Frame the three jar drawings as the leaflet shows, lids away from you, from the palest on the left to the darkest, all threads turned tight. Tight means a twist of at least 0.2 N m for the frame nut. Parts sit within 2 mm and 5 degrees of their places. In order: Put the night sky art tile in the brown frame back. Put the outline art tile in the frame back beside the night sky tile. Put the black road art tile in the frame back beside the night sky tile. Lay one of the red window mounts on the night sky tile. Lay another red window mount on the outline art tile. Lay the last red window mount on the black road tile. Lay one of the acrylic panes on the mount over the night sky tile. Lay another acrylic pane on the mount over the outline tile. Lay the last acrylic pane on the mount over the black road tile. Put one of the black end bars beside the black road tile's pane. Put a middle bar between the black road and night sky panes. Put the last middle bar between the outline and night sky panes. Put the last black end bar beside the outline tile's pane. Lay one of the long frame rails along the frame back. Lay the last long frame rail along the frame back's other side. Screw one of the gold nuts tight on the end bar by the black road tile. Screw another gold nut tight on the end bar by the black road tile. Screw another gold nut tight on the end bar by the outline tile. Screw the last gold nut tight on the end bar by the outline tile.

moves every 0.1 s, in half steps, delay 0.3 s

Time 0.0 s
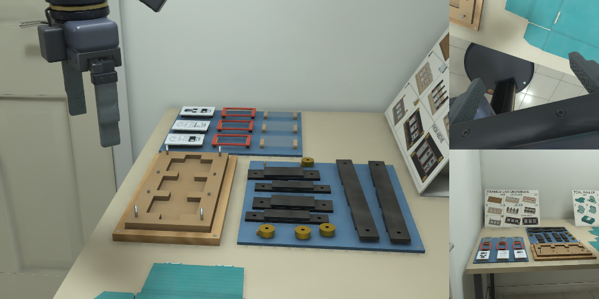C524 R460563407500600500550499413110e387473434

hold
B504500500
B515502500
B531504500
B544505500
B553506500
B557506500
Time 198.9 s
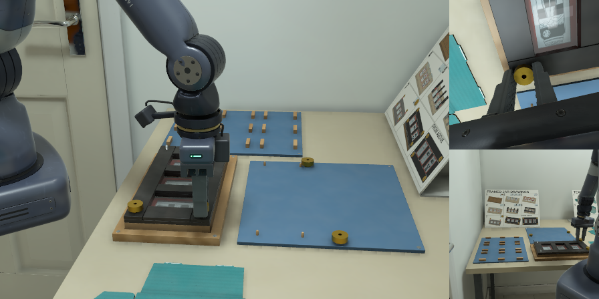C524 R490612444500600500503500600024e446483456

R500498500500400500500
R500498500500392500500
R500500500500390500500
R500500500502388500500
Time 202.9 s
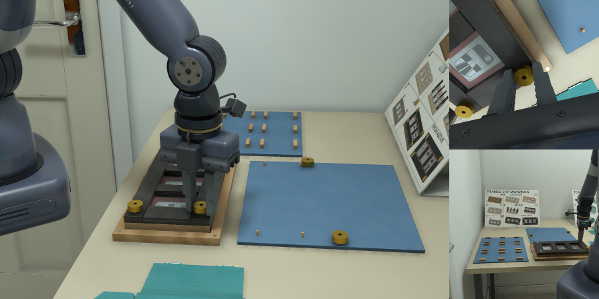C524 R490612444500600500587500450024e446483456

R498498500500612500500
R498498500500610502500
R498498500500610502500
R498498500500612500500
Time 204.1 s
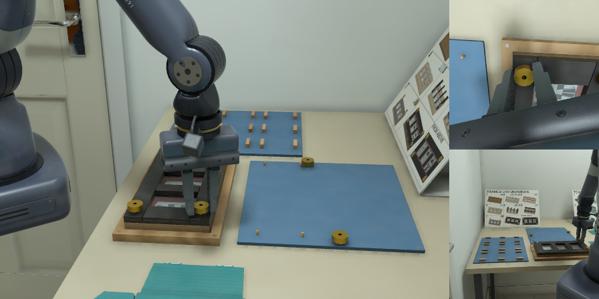C524 R490612444500600500400500496024e446483456

R500498500498612500500
R500498500500610500500
R500498500500608500500
R500498500500590500500
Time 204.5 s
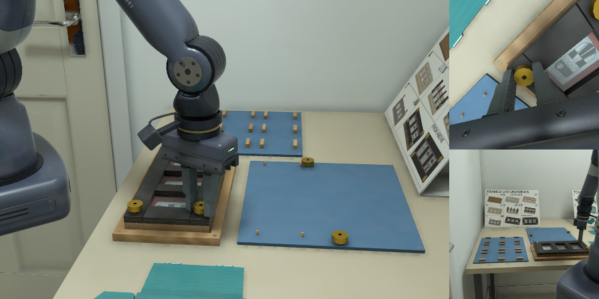C524 R490612444500600500431500572024e446483456

R500498500500564500500
R500498500498534500500
hold
hold
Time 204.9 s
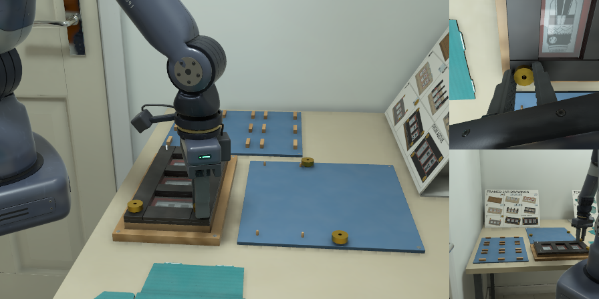C524 R490612444500600500489500599024e446483456

hold
R500498500500476498506
R500498500502450498500
R500498500502422500500
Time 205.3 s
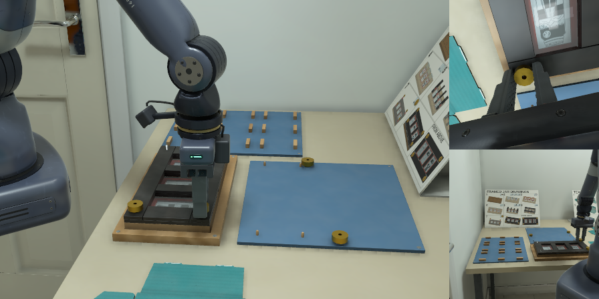C524 R490612444499600500504500600024e446483456

R498500500500402500500
R498500500500392500500
R498500500500388500500
R500500500500390500500
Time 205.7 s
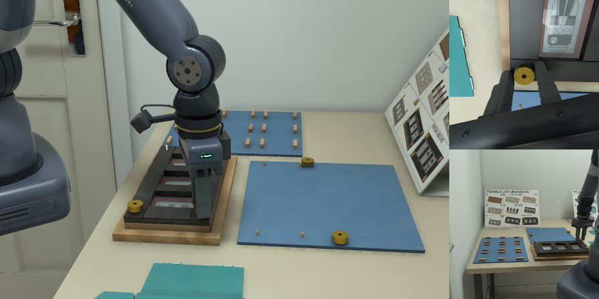C524 R490612444500600500461500592030e446483456

R500500500500390500500
R500500500502388500500
R498500500502390500500
R498498500500388500500
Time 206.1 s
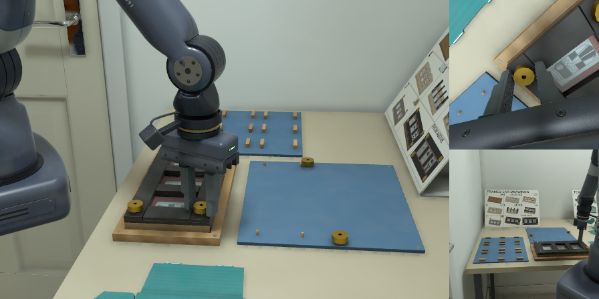C524 R490612444500600500410500543030e446483456

R500498500500388500500
R500500500500390500500
R498500498500390500500
R498500500500388500500
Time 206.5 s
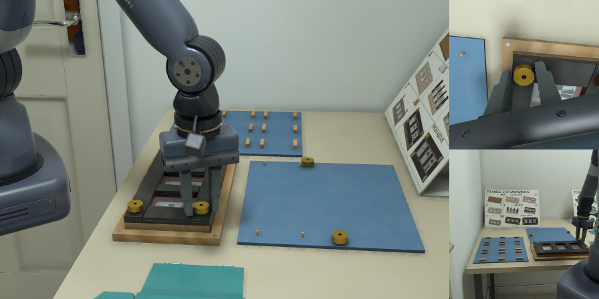C524 R490612444500600500407500463030e446483456

R500498500502390500500
R500500500502388500500
R500500500500388500500
R498500500500388500500
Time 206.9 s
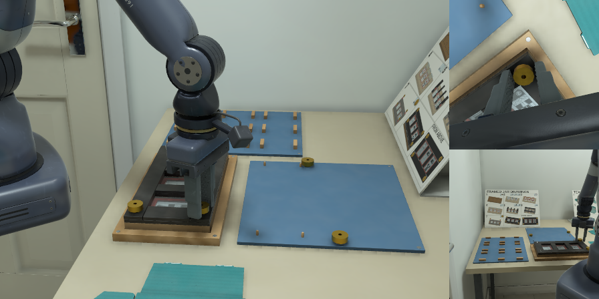C524 R490612444500600500464500407030e446483456

R498498500500392500500
R500498500500388500500
R500500500500386500500
R500500500502390500500
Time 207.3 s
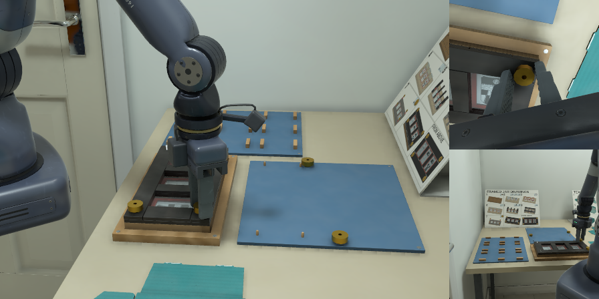C524 R490612444500600500554500416030e446483456

R498500500502388500500
R498498500500388500500
R500498500500388498500
R500500500502388498500
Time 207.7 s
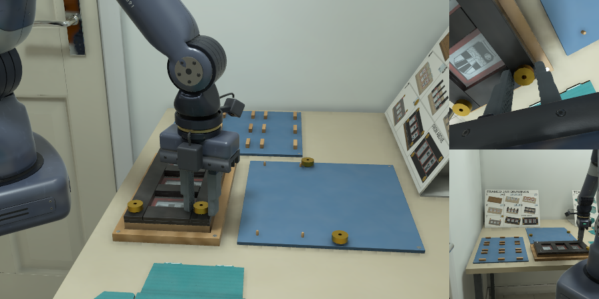C524 R490612444500600500599500483030e446483456

R500500498500392500500
R498500498500412500500
R498498500500440500492
R500498500500488500500
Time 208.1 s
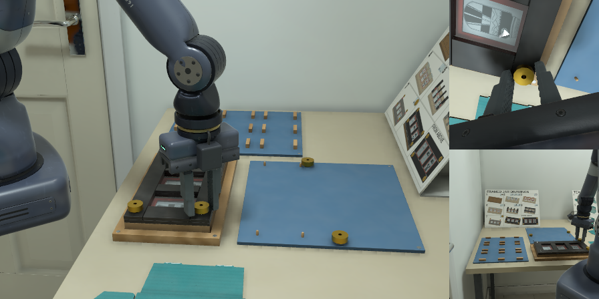C524 R490612444500600500585500553030e446483456

R500500500500536500500
R500500500500576500500
R500500500500600500500
R500500500500610500500
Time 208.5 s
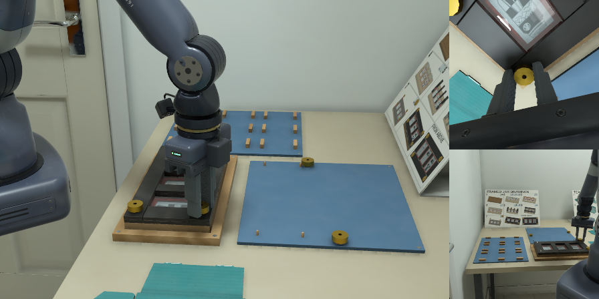C524 R490612444500600500558500581024e446483456

R500500500498612500500
R500500500498612500500
R500500500500612500500
R500500500500612500500
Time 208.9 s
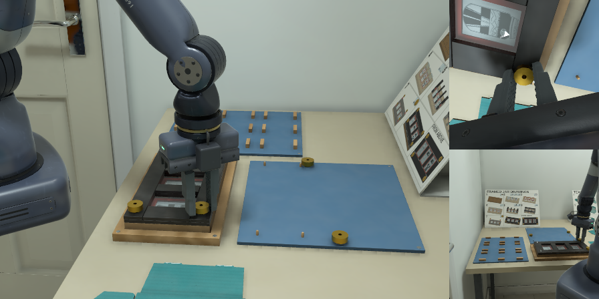C524 R490612444500600500598500521024e446483456

R500500500500612500500
R500500500500610500500
R498500500500612500500
R498500500500612500500
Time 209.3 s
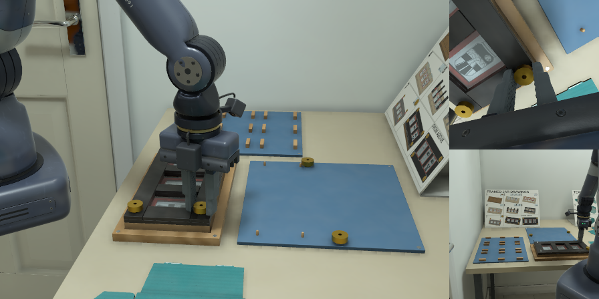C524 R490612444500600500587500450024e446483456

R498500500500610502500
R498500500500610502500
R498500500498610500500
R498500500498612500500
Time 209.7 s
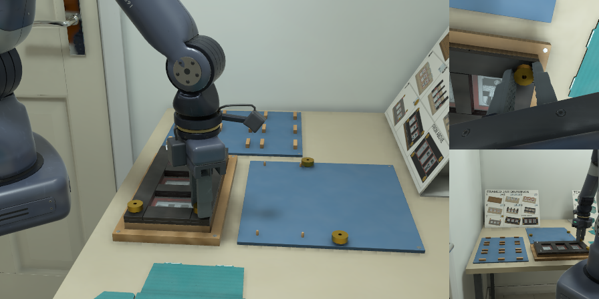C524 R490612444501600500522500402024e446483456

R498500500500612500500
R500498500500612500500
R500498500500610500500
R500498500500610500500
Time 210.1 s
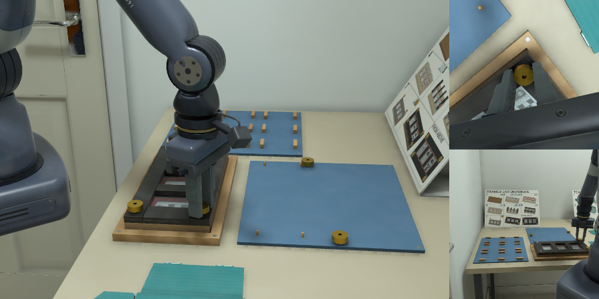C524 R490612444500600500435500424024e446483456

R500498500500614500500
R500498500500614500500
R500498500500610500500
R500498500498608500500
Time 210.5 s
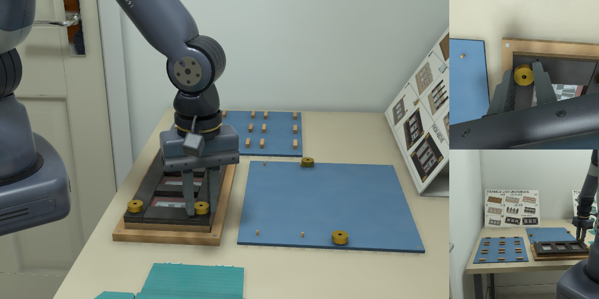C524 R490612444500600500400500497024e446483456

R500498500498610500500
R500498500500612500500
R500498500500608500500
R500498500500588500500
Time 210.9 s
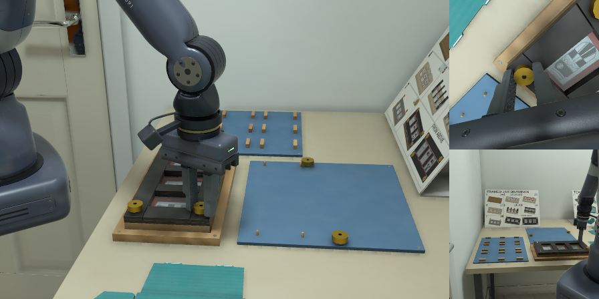C524 R490612444500600500423500564024e446483456

R500498500500564500500
R500498500500534500500
hold
R500498500500502500500
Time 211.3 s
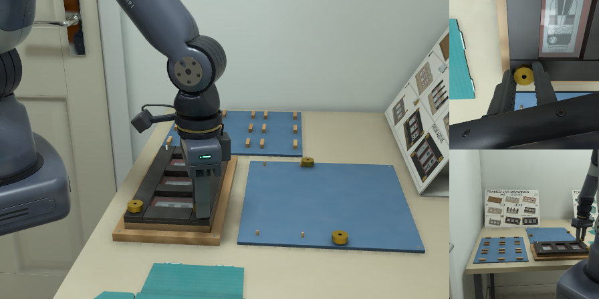C524 R490612444500600500494500600024e446483456

hold
hold
R500498500500476498505
R500498500500450498500
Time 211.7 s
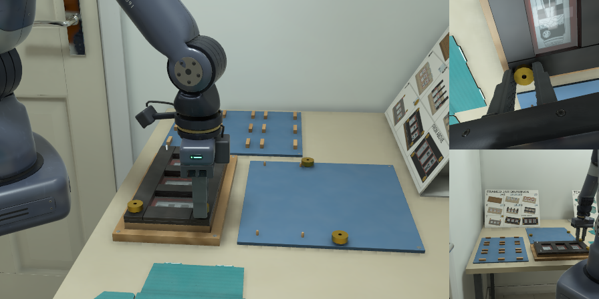C524 R490612444500600500504500600024e446483456

R498500500500422500500
R498500500500402500500
R498500500500392500500
R498500500500388500500
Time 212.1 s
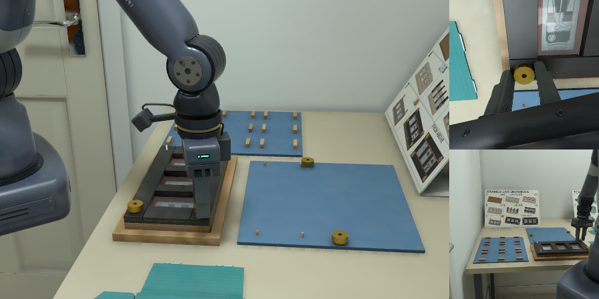C524 R490612444500600500479500598029e446483456

R500500500500388500500
R500500500502390500500
R498498500502388500500
R498498500500390500500
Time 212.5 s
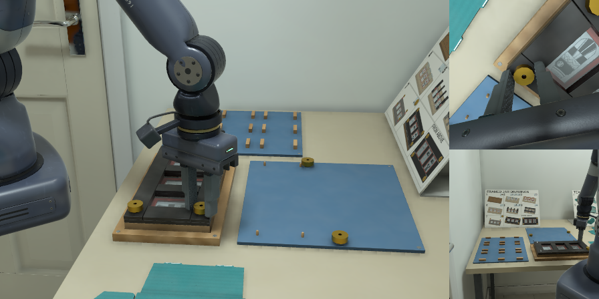C524 R490612444500600500415500553029e446483456

R500500500500390500500
R500500500500388500500
R500500500500390500500
R498498500500390500500
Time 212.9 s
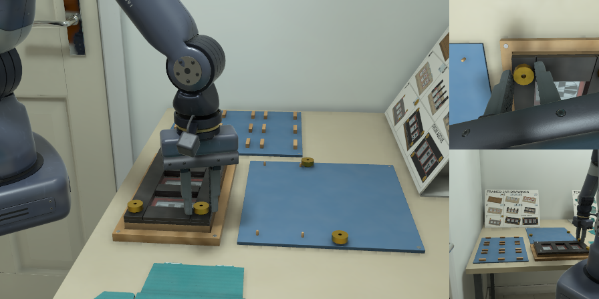C524 R490612444500600500404500472029e446483456

R498500500502388500500
R500500500502388500500
R500500500500388500500
R500498500500388500500
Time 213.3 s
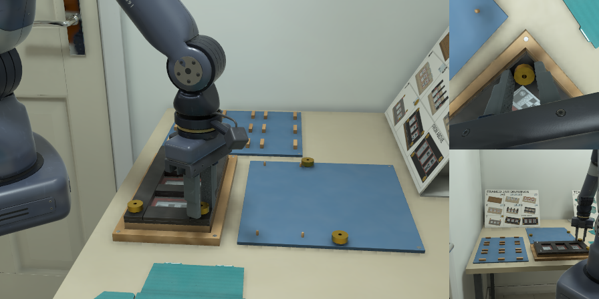C524 R490612444500600500455500411029e446483456

R498498500500390500500
R500500498500390500500
R500500500500390500500
R500500500502390500500
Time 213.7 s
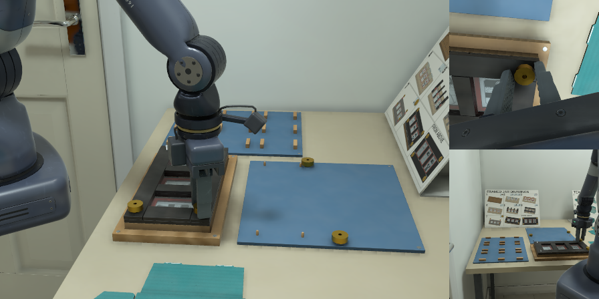C524 R490612444500600500536500407029e446483456

R498498500502388500500
R498498500500388500500
R500500500500390498500
R500500500500390500500
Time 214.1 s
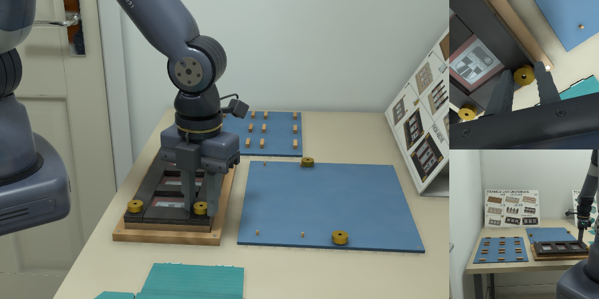C524 R490612444500600500593500464029e446483456

R498500498500388500500
R498498500502394500500
R500498500502412500500
R500500500500442500492
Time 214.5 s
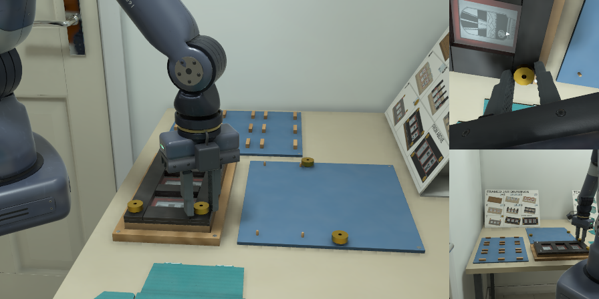C524 R490612444500600500590501544029e446483456

R500500500500488500500
R500500500500536500500
R500500500500574500500
R500500500500600500500
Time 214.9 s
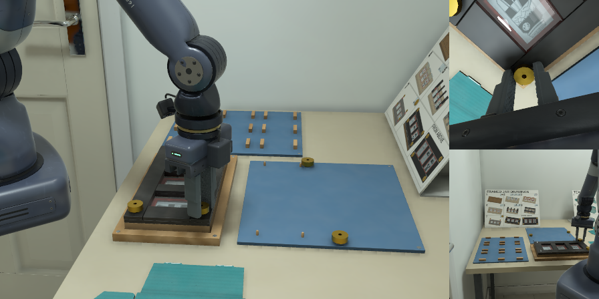C524 R490612444500600500556500583024e446483456

R500500500498610500500
R500500500498610500500
R500498500500612500500
R500498500500610500500
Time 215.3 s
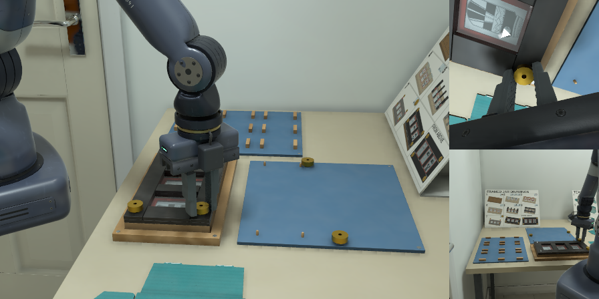C524 R490612444500600500591500541024e446483456

R500498500498612500500
R500498500498610500500
R500498500500610500500
R500498500500610500500
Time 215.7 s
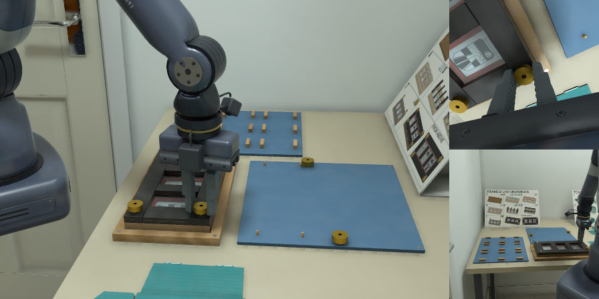C524 R490612444500600500592500460024e446483456

R500498500500612500500
R500498500500612500500
R498498500500612500500
R498498500498612500500
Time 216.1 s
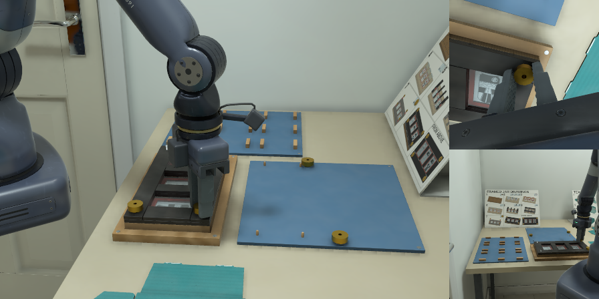C524 R490612444500600500523500403024e446483456

R498498500498612500500
R500498500500610500500
R500498500500612500500
R500498500500612500500
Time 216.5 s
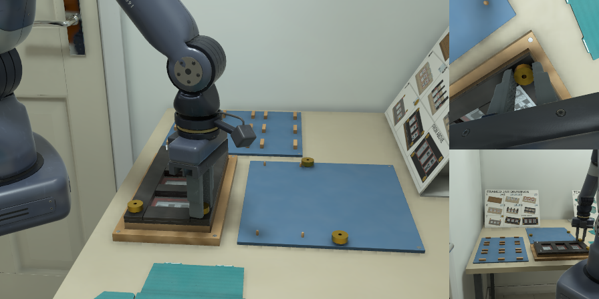C524 R490612444500600500452500412024e446483456

R500498500500610500500
R498498500500612500500
R498498500498612500500
R498498500498612500500
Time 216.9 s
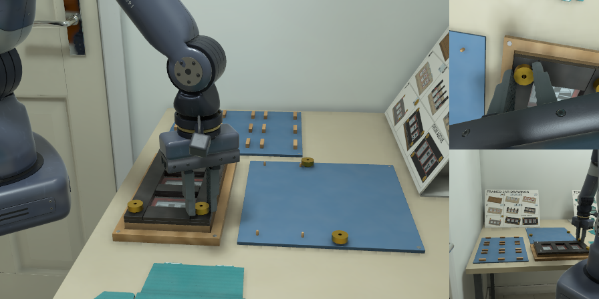C524 R490612444500600500401500486024e446483456

R500498500500610500500
R500498500500610500500
R500498500500610500500
R500498500500608500500
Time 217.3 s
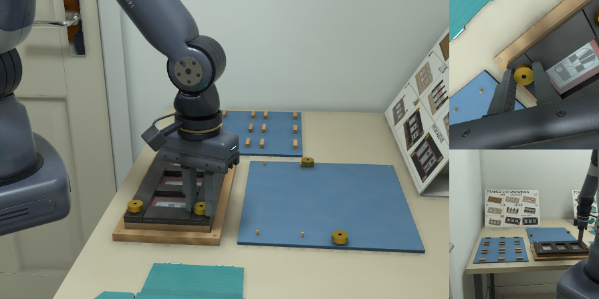C524 R490612444500600500423500564024e446483456

R500498500498588500500
R500498500498564500500
R498498500500536500500
hold
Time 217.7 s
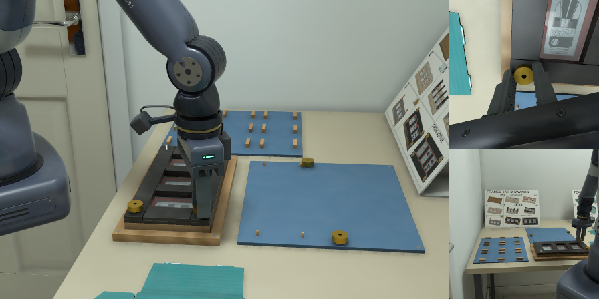C524 R490612444500600500482500598024e446483456

hold
R498498500500476500506
R500498500500450500500
R500498500500422500500
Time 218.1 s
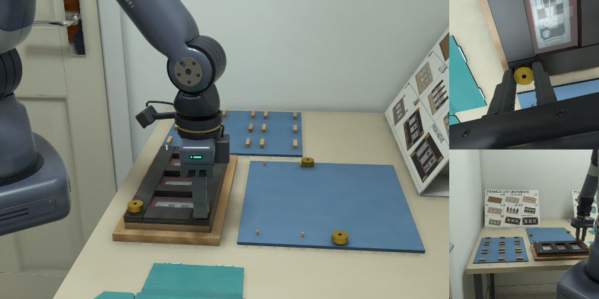C524 R490612444500600500504500600024e446483456

R500500500500400500500
R498500500502392500500
R498500500502390500500
R498500500502388500500
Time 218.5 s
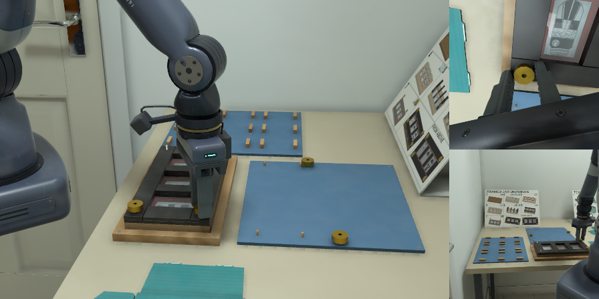C524 R490612444500600500452500588030e446483456

R500500500500388500500
R500498500500390500500
R500498500500388500500
R500500500502390500500
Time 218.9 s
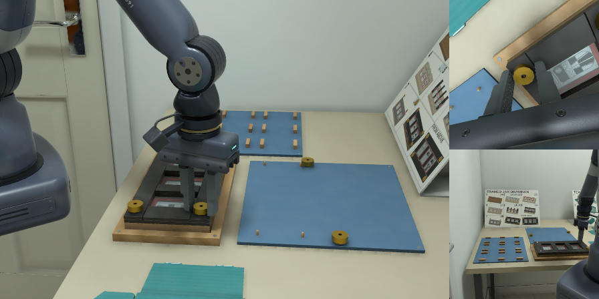C524 R490612444500600500403500524030e446483456

R498500500502390500500
R498500498500390500500
R500498500500388500500
R500500500502388500500
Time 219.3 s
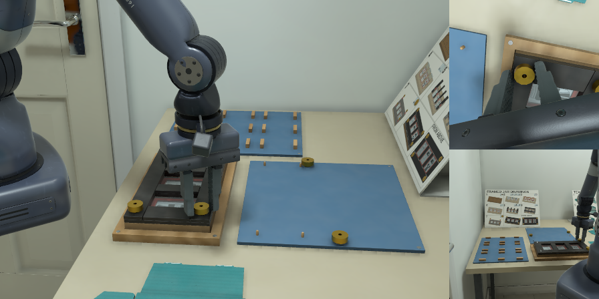C524 R490612444500600500412500453030e446483456

R500500500502388500500
R498500500500388500500
R498498500500390500500
R500498500500388500500
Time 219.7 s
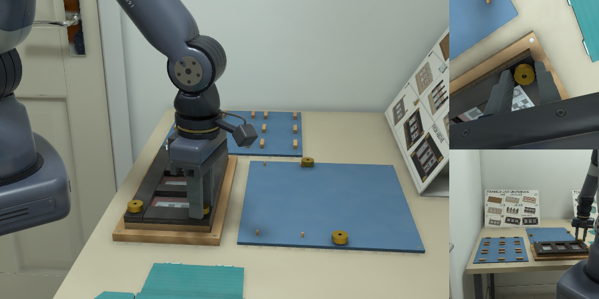C524 R490612444500600500485500401030e446483456

R500500500502390500500
R500500500502388500500
R500498500500388498500
R498498500500388498500
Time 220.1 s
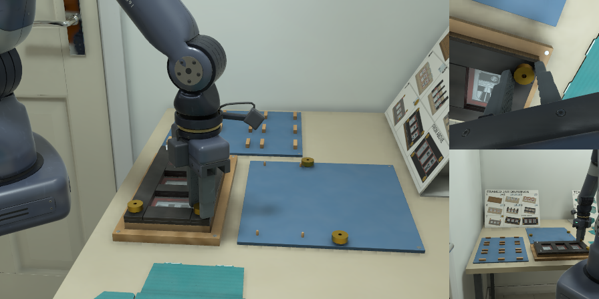C524 R490612444500600500554500416030e446483456

R498500500500388500500
R500500498500390500500
R500500500500388500500
R498500500500390500500
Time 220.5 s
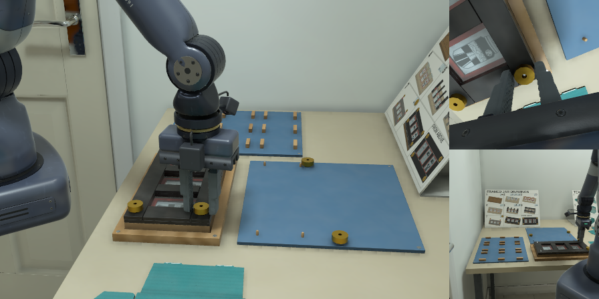C524 R490612444500600500600500493030e446483456

R498500500502394500500
R500498500502412500500
R500498500500440500492
R500500500500488500500
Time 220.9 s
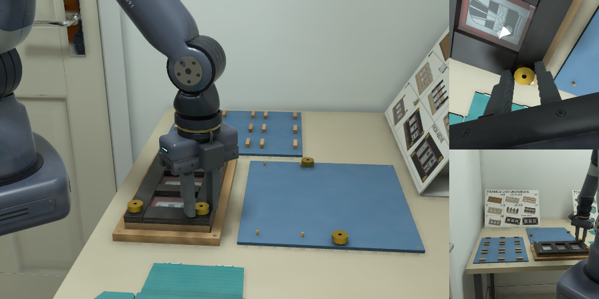C524 R490612444500600500579500562030e446483456

R500500500500534500500
R500500500500570500500
R500500500498592500500
R500500500498602500500
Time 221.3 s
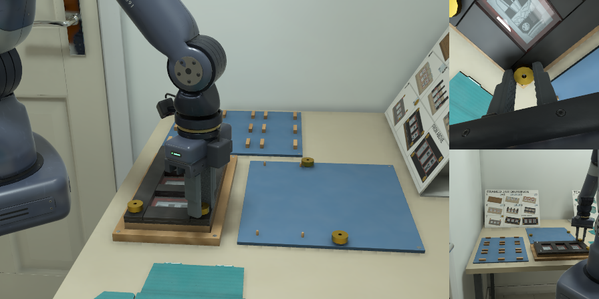C524 R490612444500600500558500581024e446483456

R500500500500606500500
R500500500500604500500
R500500500500604500500
R498500500498604500500
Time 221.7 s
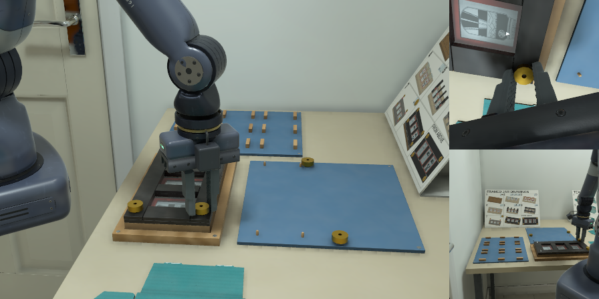C524 R490612444500600500599500517024e446483456

R498500500498604500500
R498500500500604500500
R498500500500604500500
R498500500500604500500
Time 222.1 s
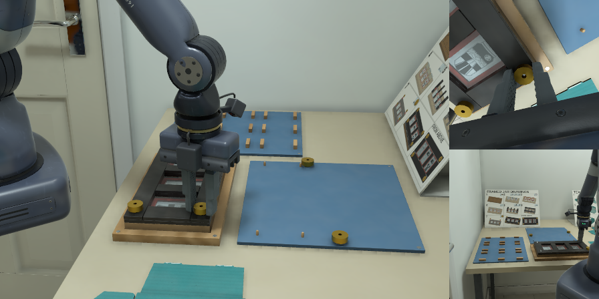C524 R490612444500600500587500451024e446483456

R498500500500604500500
R498498500500604500500
R498498500500604500500
R500498500500604500500
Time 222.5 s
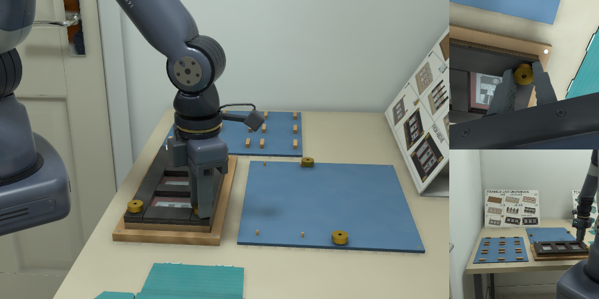C524 R490612444500600500528500404024e446483456

R500498500500602502500
R500498500500602502500
R500498500498604500492
R500498500498604500500
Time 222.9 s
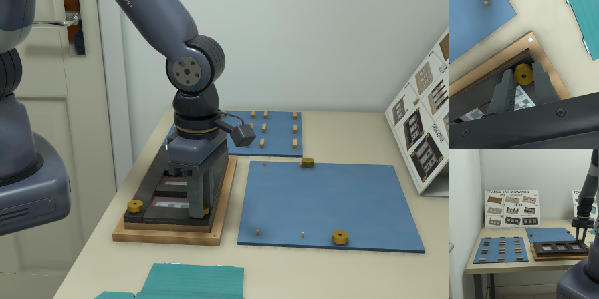C524 R490612444500600500445500417024e446483456

R500498500500600500500
R500498500500590500500
R500498500500578500500
R500498500500564500500
